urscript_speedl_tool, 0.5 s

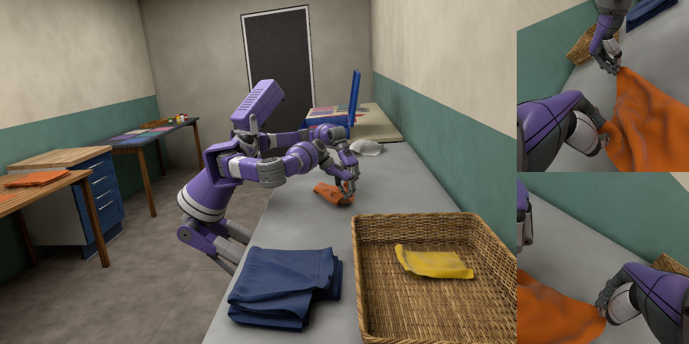R 291 550 1401, 2 100 -1, 90 -2 -44, 0, tips 15 49 121, 21 55 125, 4 55 125, -13 52 121. L 345 548 1574, 4 100 0, -28 1 96, 0, tips 16 -45 121, 21 -58 125, 4 -55 123, -13 -53 122. Base. Camera 608, -3 28 96, 99 12 0

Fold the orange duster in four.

speedl(in_tool([-0.002, 0.006, -0.037, -0.04, 0.02, -0.05]), a=5) # right
rq_move(255) # right
set_thumb([0.000, 0.000, 0.000]) # right
set_index([0.000, 0.000, 0.000]) # right
set_middle([0.000, 0.000, 0.000]) # right
set_ring([0.000, 0.000, 0.000]) # right
speedl(in_tool([-0.010, 0.010, -0.035, 0.04, -0.02, -0.21]), a=5) # left
rq_move(255) # left
set_thumb([0.000, 0.000, 0.000]) # left
set_index([0.000, 0.000, 0.000]) # left
set_middle([0.000, 0.000, 0.000]) # left
set_ring([0.000, 0.000, 0.000]) # left
set_base([0.000, 0.000, 0.000])
